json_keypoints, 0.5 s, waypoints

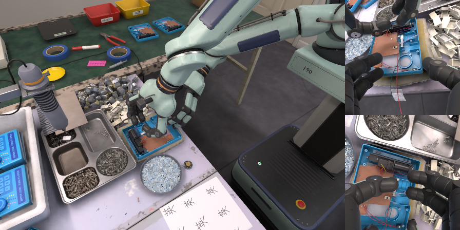R 783 -324 66, 39 -21 -90, 15 -95 29, 12, tips 0 -18 158, 15 16 160, -15 17 160. L 680 -334 46, 80 16 -58, 3 -97 -24, 69, tips 0 46 177, 15 -44 178, -15 -47 178. Camera 932 65 582, -37 -54 -75, -84 54 3
{"right": {"points": [736.5, -298.4, 173.5, 780.9, -308.7, 61.3, 785.5, -338.9, 70.5], "thumb": [0.0, -17.9, 158.3], "index": [15.2, 16.4, 160.0], "middle": [-15.2, 16.5, 160.1]}, "left": {"points": [584.9, -354.1, 116.1, 681.4, -377.9, 35.4, 679.1, -291.1, 56.6], "thumb": [0.0, 46.3, 176.7], "index": [15.2, -44.4, 178.0], "middle": [-15.2, -46.7, 178.1]}}

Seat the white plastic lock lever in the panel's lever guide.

{"right": {"points": [736.7, -298.7, 187.6, 779.9, -301.7, 73.3, 786.8, -346.4, 86.8], "thumb": [0.0, -27.2, 158.3], "index": [15.2, 25.8, 160.0], "middle": [-15.2, 25.8, 160.1]}, "left": {"points": [585.2, -355.6, 118.9, 682.0, -387.2, 36.4, 679.3, -284.9, 61.1], "thumb": [0.0, 57.4, 176.5], "index": [15.2, -55.5, 178.0], "middle": [-15.2, -55.7, 178.1]}}
